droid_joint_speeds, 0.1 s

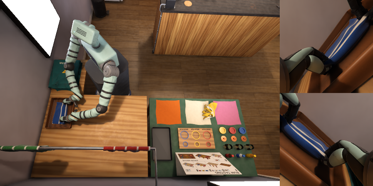R joints 61 -5 -80 53 43 -112 157, 508 45 27, 30 -10 -95, 75 -60 29, 1, tips 14 34 103, 17 48 105, 3 48 104. L joints 51 42 -68 67 60 -14 10, 608 174 25, 29 -9 -95, -75 60 -29, 1, tips 14 -36 102, 19 -49 105, 3 -50 104. Torso joints 315. Base. Camera 283 811 1495, -27 -26 -93, -77 63 4

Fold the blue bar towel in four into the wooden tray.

[-0.01, 0.04, 0.01, 0.07, 0.00, -0.03, 0.01, 1.00, 0.000, 0.000, 0.000, 0.000, 0.000, 0.000, 0.000, 0.000, 0.000, 0.01, -0.01, 0.02, 0.01, 0.00, -0.04, 0.02, 0.99, 0.000, -0.022, -0.010, -0.010, 0.013, -0.001, -0.003, 0.012, -0.002, 0.000, 0.000, 0.000, 0.00]
